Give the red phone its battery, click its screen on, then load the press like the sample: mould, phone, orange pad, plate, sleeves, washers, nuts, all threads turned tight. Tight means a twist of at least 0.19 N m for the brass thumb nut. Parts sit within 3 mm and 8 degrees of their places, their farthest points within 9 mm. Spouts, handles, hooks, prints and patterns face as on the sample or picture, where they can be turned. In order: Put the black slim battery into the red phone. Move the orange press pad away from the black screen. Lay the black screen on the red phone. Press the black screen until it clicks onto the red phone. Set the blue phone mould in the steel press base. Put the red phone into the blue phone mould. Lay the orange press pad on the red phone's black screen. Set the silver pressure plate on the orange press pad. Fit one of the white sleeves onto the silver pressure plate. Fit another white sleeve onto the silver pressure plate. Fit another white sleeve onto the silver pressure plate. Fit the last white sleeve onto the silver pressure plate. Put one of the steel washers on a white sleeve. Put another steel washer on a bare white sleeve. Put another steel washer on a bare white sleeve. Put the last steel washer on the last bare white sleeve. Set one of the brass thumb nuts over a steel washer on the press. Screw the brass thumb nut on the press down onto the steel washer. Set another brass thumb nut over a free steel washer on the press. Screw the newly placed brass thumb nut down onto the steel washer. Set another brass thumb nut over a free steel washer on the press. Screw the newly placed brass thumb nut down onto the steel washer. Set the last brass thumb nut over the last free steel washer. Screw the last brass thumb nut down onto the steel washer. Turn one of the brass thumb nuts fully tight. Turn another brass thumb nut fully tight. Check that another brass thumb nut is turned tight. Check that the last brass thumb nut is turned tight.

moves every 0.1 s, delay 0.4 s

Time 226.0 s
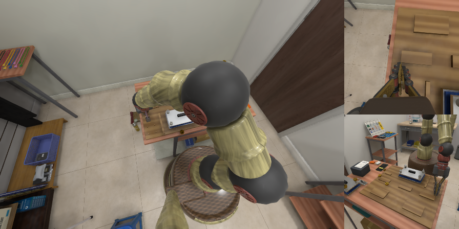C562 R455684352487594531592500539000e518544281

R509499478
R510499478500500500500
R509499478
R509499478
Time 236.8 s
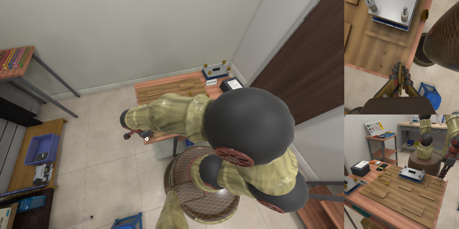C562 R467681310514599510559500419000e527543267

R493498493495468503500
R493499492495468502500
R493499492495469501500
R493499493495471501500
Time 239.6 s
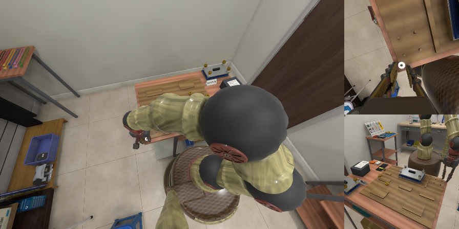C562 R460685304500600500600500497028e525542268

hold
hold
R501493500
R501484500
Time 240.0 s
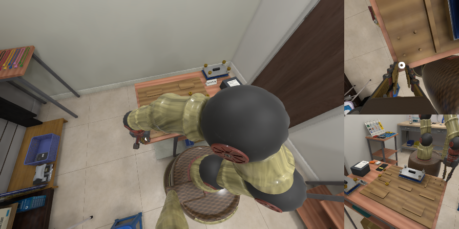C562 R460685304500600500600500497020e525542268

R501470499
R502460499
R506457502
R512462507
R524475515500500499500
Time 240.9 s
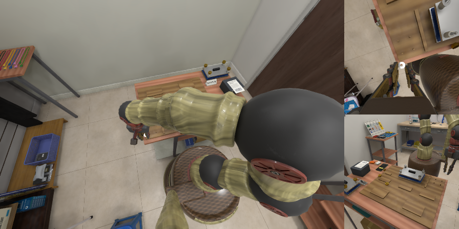C562 R462667305499600500600501497020e536537262

R546499528
R542499526
R538500523
R527501516
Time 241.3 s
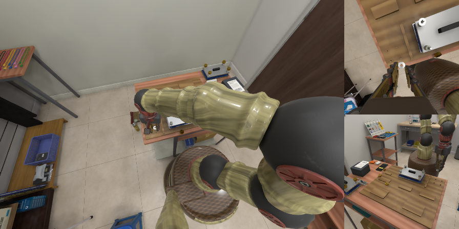C562 R477664315499600500600501497020e543537258

R516502509
R508501504
R504500501
hold
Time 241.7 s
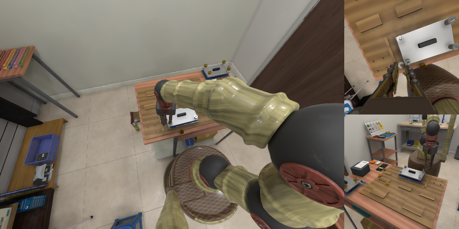C562 R493664326499600499600501497020e545536256

hold
hold
hold
hold
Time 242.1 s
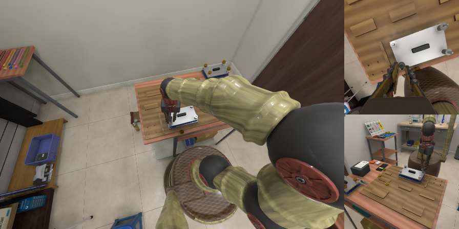C562 R497664329500600500600500497020e544536256

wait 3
R501499498
R501499495499500500500
R501499492498500500500
R501500491498500500500
R501500492498500501500
R501501495
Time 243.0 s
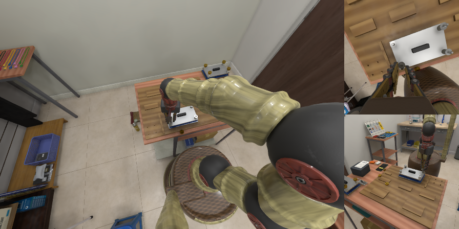C562 R497665329500600500600500497020e544536256

R502501498499500500500
R501501499
R501501499
R501502499
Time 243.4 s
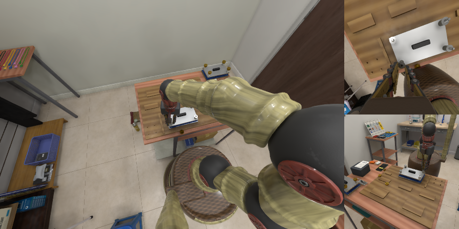C562 R497665326500600498600500497020e545536255

R501505499
R501506499
R501506499
R501504499500500500507
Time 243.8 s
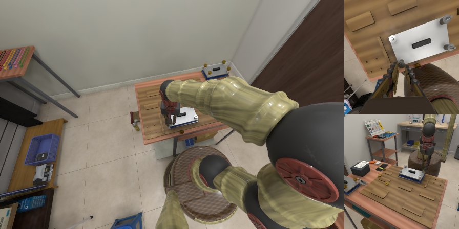C562 R497666325500600497600500497020e544536256

hold
hold
R502499500
hold
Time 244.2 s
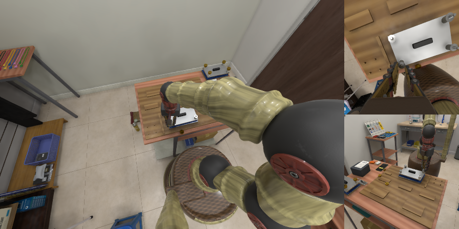C562 R497669325500600496600500497020e543537257

hold
hold
hold
R501491499
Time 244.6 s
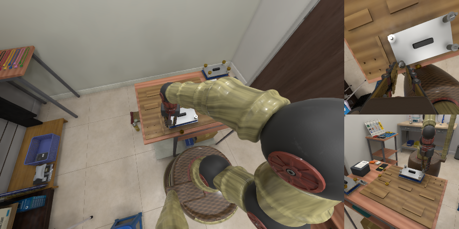C562 R497669325500600496600500497028e543537258

R501484499501500500514
R504478498502499501500
R509480495504497500500
R518490491510493500500
R527502485515489501500
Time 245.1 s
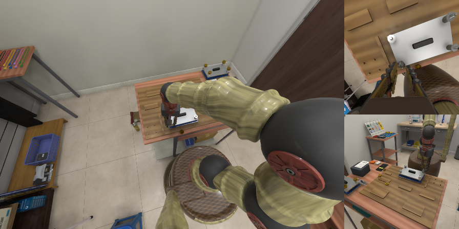C562 R498669325500600496600500497027e543537257

R534509480518486502500
R536512479519485502500
R528518484515489502500e528525449
R517525491509493501500
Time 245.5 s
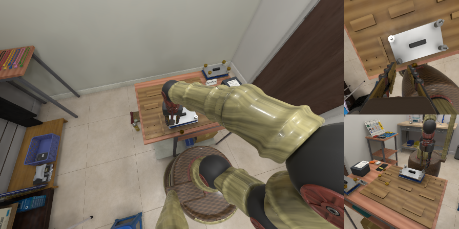C562 R501662323500600504600500502040e550537247

R506525498504497500500
R501519502
R500510502
R501503501
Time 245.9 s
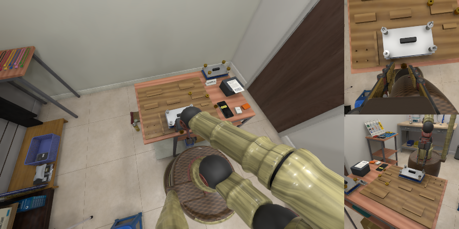C562 R513667317493596528598501521041e564545224

hold
hold
hold
hold
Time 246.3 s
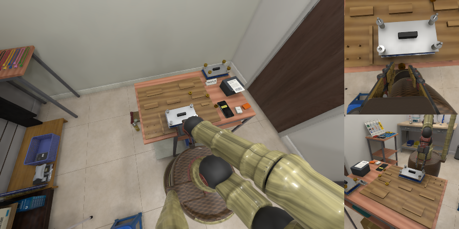C562 R515675316492595531597500524041e563546224

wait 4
R501502501500499500500
R500506502
R500510503501498500500
R500512503
R500511503
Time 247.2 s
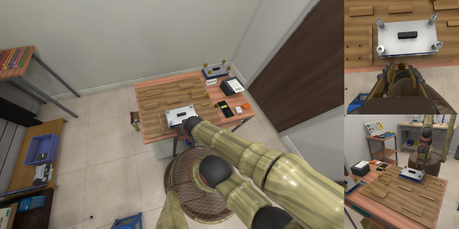C562 R515675316492595531597500524041e563546225

R500509503
R500506503
R500505502
R500502501
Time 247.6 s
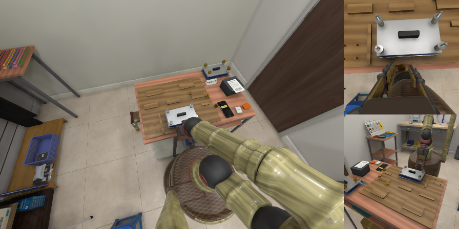C562 R515679317492594532597500526041e560545228

hold
Re503509490
R501499499500499501478
hold
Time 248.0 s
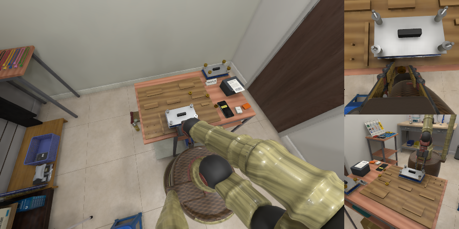C562 R515683318492594532597500526041e558545232

R501499500500500500500
hold
hold
hold
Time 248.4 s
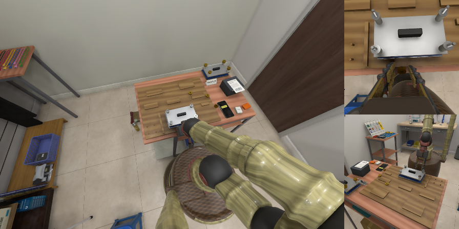C562 R515683319491594532596500526041e558546231

hold
hold
hold
R501498500500500500492
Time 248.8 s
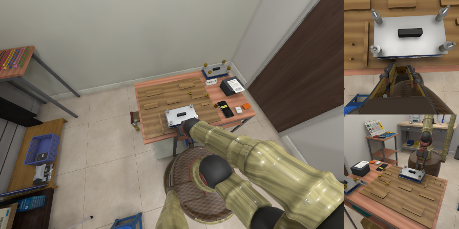C562 R515684319491594532596500526029e558546231

hold
R501498500500500500504
hold
hold
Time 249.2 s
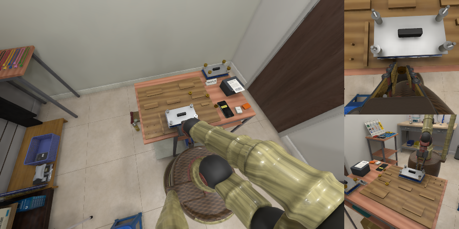C562 R515684319491594532596500526025e558546231

hold
hold
hold
R500492499
R500484500e509504485
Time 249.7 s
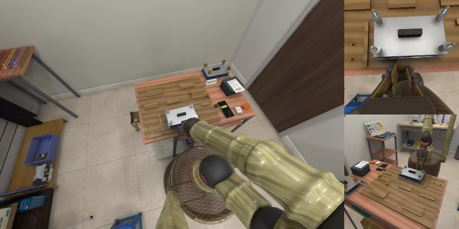C562 R515683319491594532596500526025e558546231

R500470500499500500500
R499459501497500499500
R493453507490500498500
R486458514482500496500
R479471521474500493500
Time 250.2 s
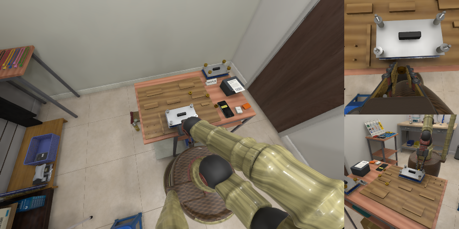C562 R515679319491594532596500526025e560546229

R475484525470500491500
R473494526468500491500
R474498524468500492500
R478500520471500493500
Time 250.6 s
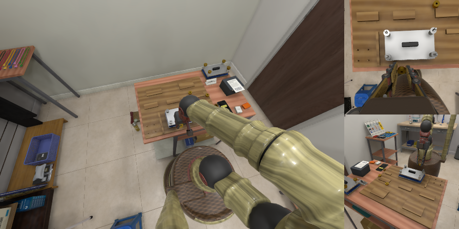C562 R511663322494598520596501526025e557541231

R482501517475500494500
R489505510484500496500
R495509504492500498500
R499507499
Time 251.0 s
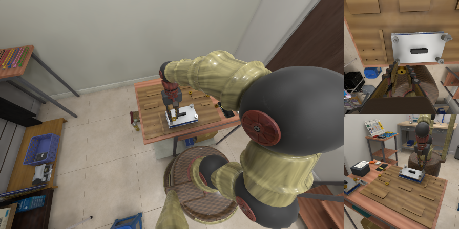C562 R500658331508595471596500527025e538535268

hold
hold
hold
R501499500499500500500
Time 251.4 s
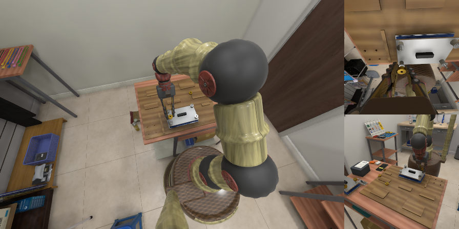C562 R496661335513587452596500527025e527541290

hold
hold
hold
hold
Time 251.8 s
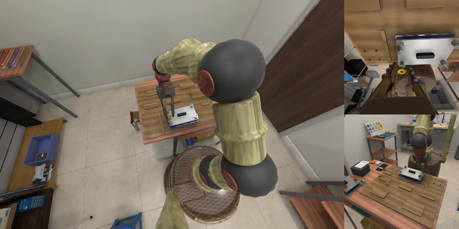C562 R495662335513587452596500527025e526542291

hold
hold
hold
hold
